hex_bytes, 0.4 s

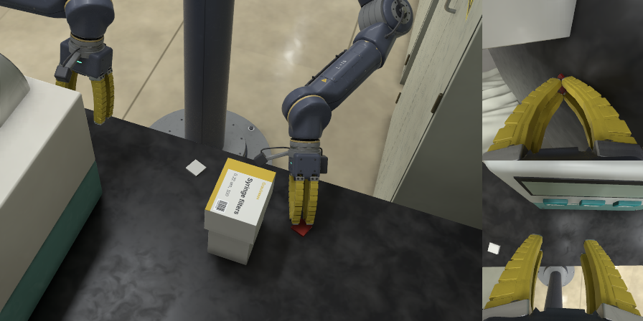R -267 948 837, -13 95 -27, -92 -1 40, 71. L 204 1082 664, 2 73 -68, -2 68 73, 0. Camera 1094, 5 79 60, 100 -7 0

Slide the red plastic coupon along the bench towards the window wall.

8008008008008008005D37F15FB9E489294D941FFF
